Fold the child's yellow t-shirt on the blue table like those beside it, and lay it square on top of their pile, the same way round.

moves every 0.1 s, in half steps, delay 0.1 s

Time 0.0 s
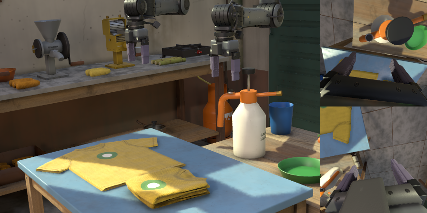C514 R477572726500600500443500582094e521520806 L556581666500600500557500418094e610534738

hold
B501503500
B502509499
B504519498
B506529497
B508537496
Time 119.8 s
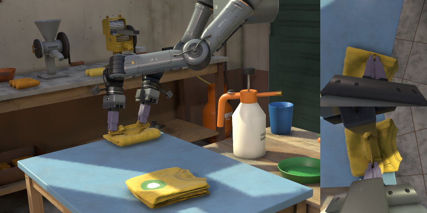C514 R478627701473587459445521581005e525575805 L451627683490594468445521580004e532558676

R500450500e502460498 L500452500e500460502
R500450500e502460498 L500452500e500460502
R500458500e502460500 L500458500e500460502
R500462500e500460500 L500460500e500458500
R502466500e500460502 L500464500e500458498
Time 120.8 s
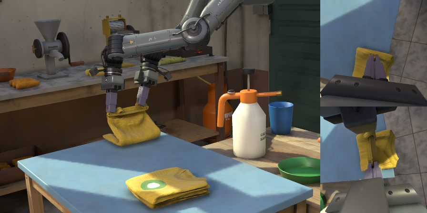C514 R478610701474587459445521581005e525559805 L451611683490594468444521580004e532542676

hold
hold
R505494490502500502500 L506494492502500502500
R513488481504500504500 L511488481504500504500
R518482471506500506500 L518484473506500504500
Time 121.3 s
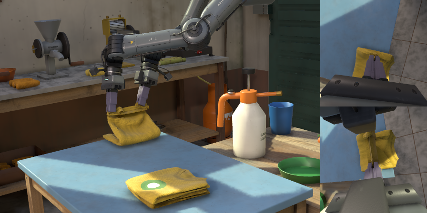C514 R478610700473587460445520581005e525559804 L451610683490595469444520581004e533542675

R522482467508500506500 L520482469508500506500e533524486
R522486467508500506500 L522486467508500506500e541530490
R524490465508500506500 L524490463508500506500e544530491
R524494463508500506500 L526494462508500506500e546528491
R524496461508498508500 L526498460508500506500e546526491
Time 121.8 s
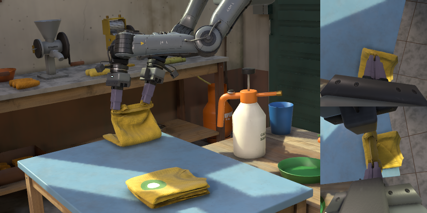C514 R483606692468589466444511582005e524556796 L457606674485596477444511582004e542549671

R524498463508498508500 L522500465508500508500e544524491
R522500467508500506500 L520502467506500506500e538522496
R520500471506500504500 L518500471506500506500e532518500
R517500477506500504500 L515500477506500504500e524512499
R509500487 L509500487
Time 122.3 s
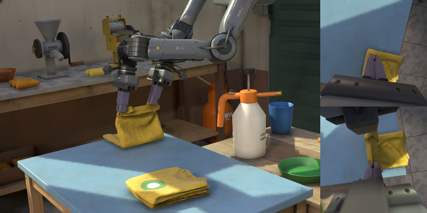C514 R489605682464589473443502582005e522552785 L463606665480597484443502582004e553556670

L502500496500500502500
hold
hold
hold
hold
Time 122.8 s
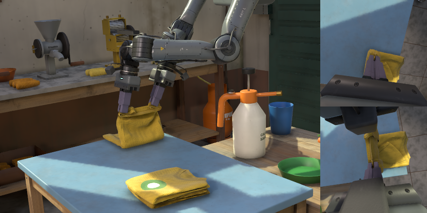C514 R491605680463589474443500582005e523550783 L464606663478596485443500582004e555556669

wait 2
R500508502 L498506502
R498516504 L496514504
R496520506 L496520506502500500500
R494522508 L494522506
R492526508 L494526508
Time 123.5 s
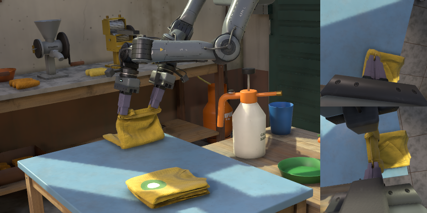C514 R490608681463589474443500582005e522551783 L463609664479597485443500582004e556556667

R493526510 L493526510
R493528512498500498500 L493528510498500498500
R493530512496500498500 L491530513496500498500
R493530514494500496500 L491528515494500496500
R491530515492500494500 L491528515494500494500
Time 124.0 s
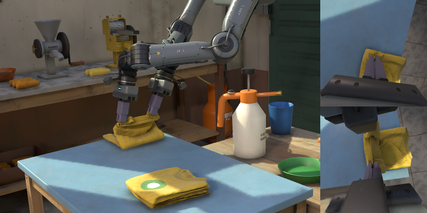C514 R488616684464589472443502582005e522552787 L461617667480597483443503582004e553553665

R489528519492500494500 L489526517494500494500
R489524519492500494500 L489524519492500496500
R489520519492500494500 L489522519492500496500
R487518519494500494500 L487520521492500494500
R485518521494500494500 L485516521492500494500
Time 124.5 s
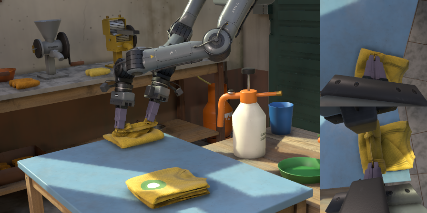C514 R486623688468588466443511582005e522554792 L459624671485596477443510582004e548551666

R487516521492500494500 L485514521494500496500
R489512521494500494500 L487512521494500496500
R489510519494500496500 L489512519494500496500
R487508517494500496500 L489508517496500496500
R489508517496500496500 L491506513496500496500
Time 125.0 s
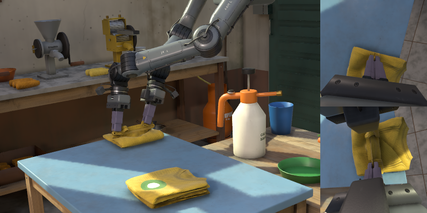C514 R482627694472587460444519581005e522556799 L455628677489595471444518581004e541548672

Re492498508 L494502508
hold
R500500500
hold
hold
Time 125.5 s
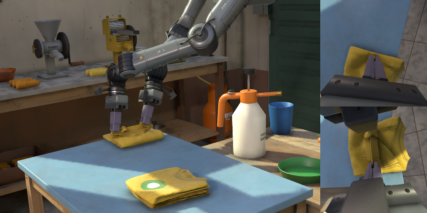C514 R481628696473587459444521580005e521556801 L454628679490595469444520580004e538547674

hold
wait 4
R498500502 L496500504
R494500508 L494500508
R491500513 L491500513
R491500515 L491502515
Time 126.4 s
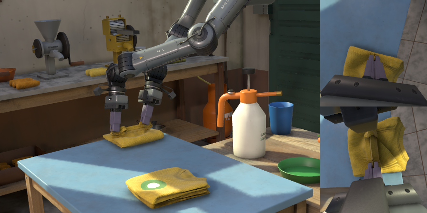C514 R480628697473587459444521580005e521556801 L453628680490595469444520580004e538547675

R491502515 L491502515
R489504515 L489502515
R489504515 L489502515
R489504517 L489502515
R491504515 L491506515
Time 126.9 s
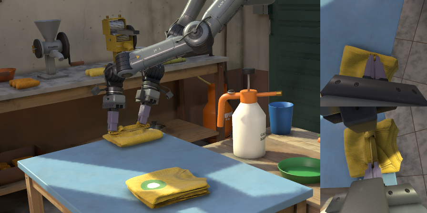C514 R477628701473587459444521580005e520556804 L450629684490595469444520580004e534545678

R491506513 L491506513
R491506513 L491506511
R493506510 L492506508
hold
hold
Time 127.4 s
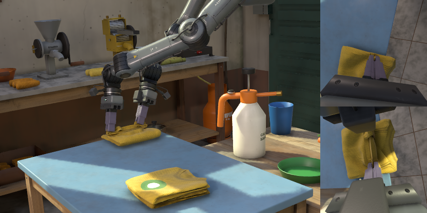C514 R475630704473587459444521580005e520556807 L448631687490595469444520580004e531543682

hold
hold
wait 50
R500500500500500500514 L500500500500500500514
hold
hold
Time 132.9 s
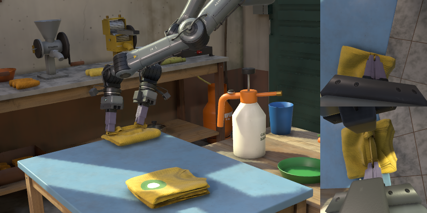C514 R475630704473587459444521580005e520556807 L448631687490595469444520580004e531543682

hold
hold
hold
hold
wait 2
R500496502502500502500 L500496502502500502500
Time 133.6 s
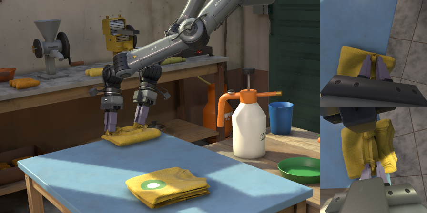C514 R475630704473587459444521580019e520556807 L448631687490595469444520580018e531543682

R500492502504500504500 L500492502504500502500
R502488502506500504500 L502490500504500504500
R502486502506500504500 L500488502506500506500
R502486500506500506500 L502486502506500504500
R502488502508500506500 L500486502506500504500
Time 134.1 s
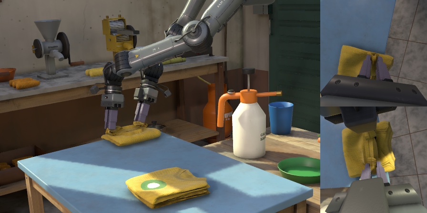C514 R475627705470588463444515581019e520556807 L448628687487596473444515581018e534545680

R500486502508500504500 L500488502506500506500
R502486502506500504500 L500488500506500506500
R502488502504500504500 L502490500506500504500
R500492502504500504500 L500492500
L500494500502500502500
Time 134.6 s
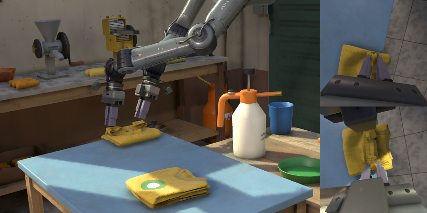C514 R476624706467589468443508582019e519556806 L448625688483596479443508582018e537547676

hold
hold
hold
R504500494502500500500 L504500496502500500500
R507500488504500502496 L507500490504500500497
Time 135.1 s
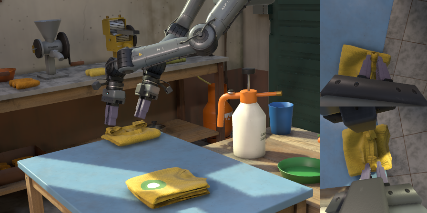C514 R476624705466589469443507582019e519555806 L448624688483596480443507582018e538547676

R511500481504500502500 L511502483504500502500
R511502481506500502494 L513502483504500502500
R513502479506500502500 L515502483506500502496
R513502477506500502500 L515504481506500502500
R513502475506500502500 L515504481506500502500
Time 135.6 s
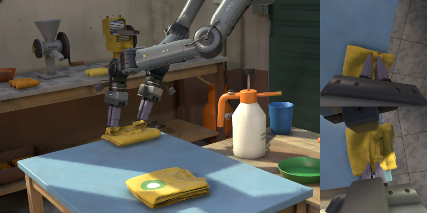C514 R478624700465590473443502582013e519554800 L452625683482597484443502582013e542550672

R511504475508500502500 L515506483508500502500
R511510475508500502500 L515512483508500502500
R511516475506500502500 L513518483506500502500e518508493
R509520483506500502500 L509520487506500502500e514508495
R505522490506500502500 L506522494506500502500
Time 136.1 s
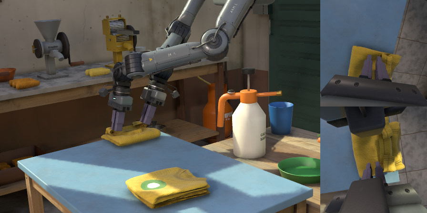C514 R481627693464591479443496582013e520552790 L456628679480598490443496582013e547552669

R500522494 L504520496
R500520496 L502520498502502500500
R500520500 L500520500
R500518500 L500516500
L500508500
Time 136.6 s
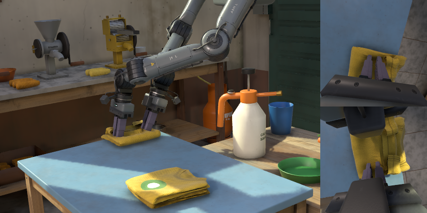C514 R482633692463591481443494582013e521551785 L456633678480598493444494582013e548552668

R500504500
hold
hold
hold
R500502500502500500500 L500504500502500502500
R500506502504500502500 L500510500
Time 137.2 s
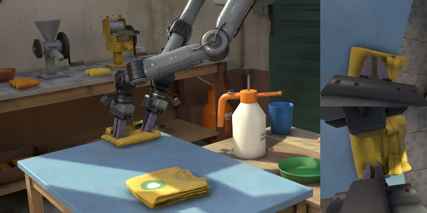C514 R482634692463591482443493582013e522550783 L456634678479598494444493582013e548552668

R500504500504500502500 L500510500502500502500
R500502502504500502500 L498508502504500504500
hold
R500502500
L500502502
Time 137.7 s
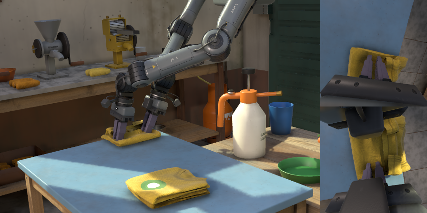C514 R482634692462591484443491582013e522550782 L456636678477597496444490582013e549552668

R500502500500500502507 L500504500500500500506
hold
R500502502500500500500 L500502502
R500502502
hold
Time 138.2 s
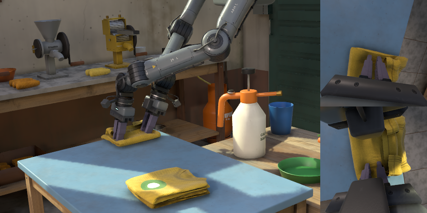C514 R481635692461591484443490582020e522550782 L456636678477597496444491582014e549552668

R502504500
R502504500500500500507 L502498500500500500507
R498502502 L500498502
R496502506500500500507 L498504504500500498507
R496502506 L496504506
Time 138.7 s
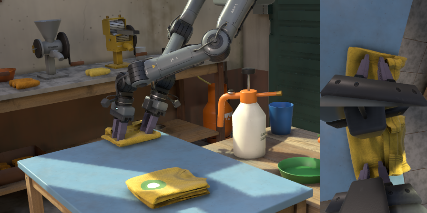C514 R481635693461591484443490582033e522550782 L456636678478597496444491582032e549552668

R496502506500500498507 L496502506500500500507
R496502508 L496504506
R496502508498500500507 L496504506498498500507
R494502508 L496504508
R496504508500500500507 L498504508500500498507
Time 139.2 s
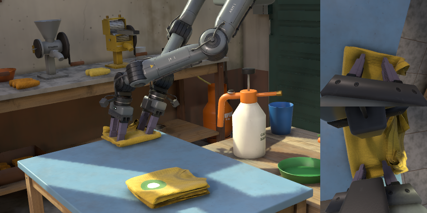C514 R480635694462591483443491582047e521551784 L454636680478597495443492582047e547552669

R496504506 L496504508
R496502506500500498507 L498506506500500500507
R496502508 L496504508
R496504508500500500506 L498504506500500500507
R494504508 L496504508
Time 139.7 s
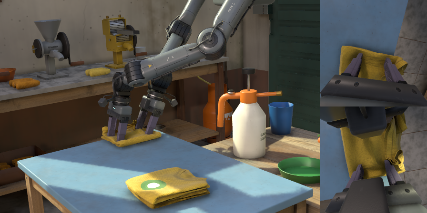C514 R479635696463591483443492582066e521551786 L453636682479598494443492582066e545551671

R496504508500500500507 L498504508500500500506
R497504510 L496504508
R496504508500500500507 L498504506500500500507
R494502508 L498504508
R496502508500500500507 L498506508500500500507
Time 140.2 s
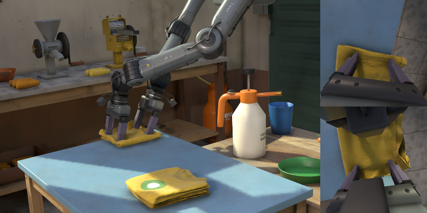C514 R478635698463591482443493582081e520552788 L452636683479598493443493582081e543550672

R495504510 L496504508
R494504508502500500507 L498504508500500500507
R494504508502500500500 L497504510
R496502508500500500500 L496506508
R497504510 L496504508
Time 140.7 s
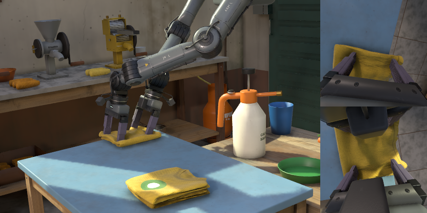C514 R477635699464591481443494582094e520552790 L451636685480598493443494582094e542550674

R495504510 L497504510502502500500
L498504508
hold
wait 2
R498502506
hold
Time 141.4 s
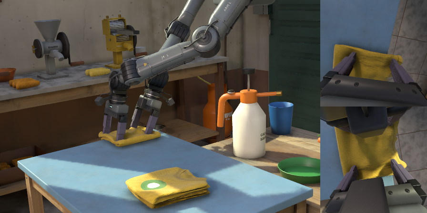C514 R476635700464591481443495582094e520552791 L450636686480598493444495582094e541549675

hold
R498500504498500502500 L500500502498500502500
R496494504496500502500 L500496502494500502500
R496490506494500502500 L500492502492500502500
R496486502490500503500 L500486498490500505500
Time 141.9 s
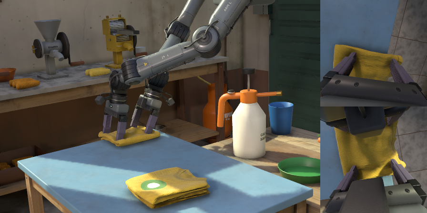C514 R476635701463591480443495582094e519553793 L450636686479597490444496582094e541549674

R498486502490500503500 L498484496490498505500
R498486500490500503500 L500486498490498503500
R498488500490500503500 L498488500492500502500
R498490502492500502500 L498490500494500502500
L500494498
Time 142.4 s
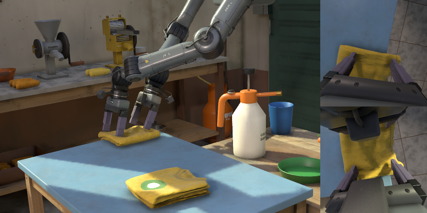C514 R475631701461587471443501582094e518554800 L450632686476595482443502582094e543550673

L500498498498500500500
hold
L500500500
B500499500
B503491500
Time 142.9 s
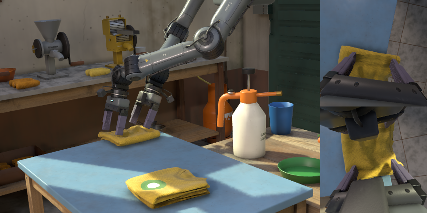C514 R475630702460587470443502582094e518554801 L450631685476595480443503582094e543550672

B509478500
B515464499
B518454499
B519452499
R502500500 B517458499
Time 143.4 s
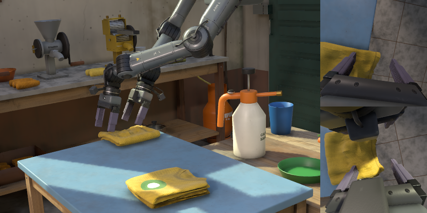C514 R463630720460587471444502583094e506554818 L438631704476595480443503582094e531550690

B512470499
B506485500
hold
hold
hold
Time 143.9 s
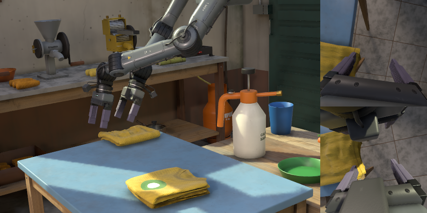C514 R458630727460587470444503583094e501554826 L433631711476595480443503582094e526550697

R498500502500500500500
hold
R500500500
R500500500
hold
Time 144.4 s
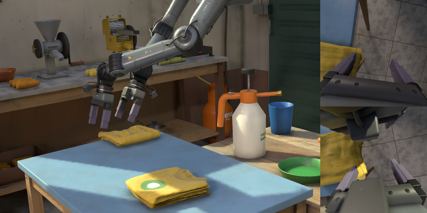C514 R458630726460587470444503583094e501554826 L433631710476595480443503582094e526550697

hold
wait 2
R500498500e500506502 L500498500e502508498
Re498514504 Le504514498
Re498520506 Le504522498
Re498524506 Le504526498
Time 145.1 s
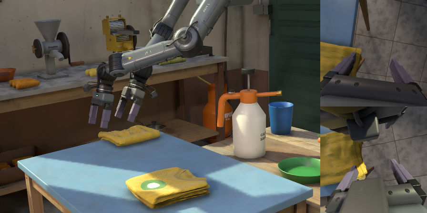C514 R458630726460587470444503582094e501556826 L433631711476595480443503582094e526552697

Re498528508 Le504530498
Re498532508 Le504536498
Re498538508 Le504540500
Re500540506 Le504544502
Re500542504 Le504544506
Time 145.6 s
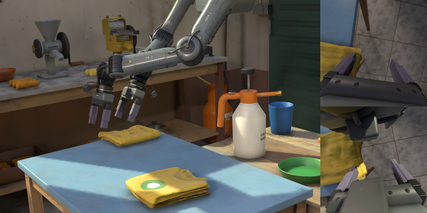C514 R458630726460587470444503583094e501564828 L433631710476595480443503582094e528561696

Re502542504 Le502544508
Re504542502 Le501544510
Re504542500 Le501544512
Re506544498 Le499544514
Re508546498 Le499546518
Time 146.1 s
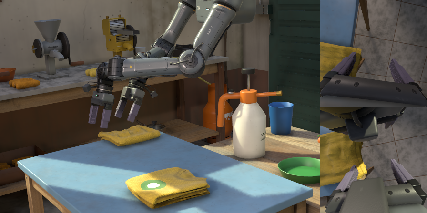C514 R458630726460587470444503582094e502575829 L433631710476595480443503582094e528573698

Re508544496 Le499546520
Re508540494 Le497540518
Re508532494 Le497532516
R500502500e506526496 Le497526514
Re504520496 L500502500e499520510
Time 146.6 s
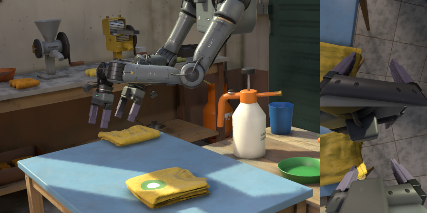C514 R458630726460587470444503582094e504588828 L433631710476595480443503582094e528586704

R500502500 Le498514506
L500502500
L500502500
hold
hold
R500504498490500495500 L502504496490500495500
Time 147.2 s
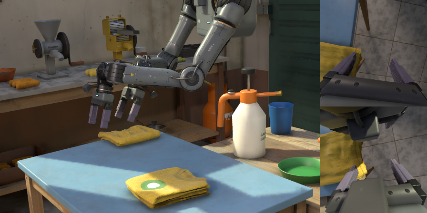C514 R458630726460587470444503582094e504590827 L433631711476595480443503582094e528587705

R502506496481502489500 L504506494481502489500
R504508496477502487500 L504504496477502487500
R504508494477500487500 L504506496477502487500
R504508494477500487500 L504506494477500487500
R504508492477502487500 L506506492477500485500
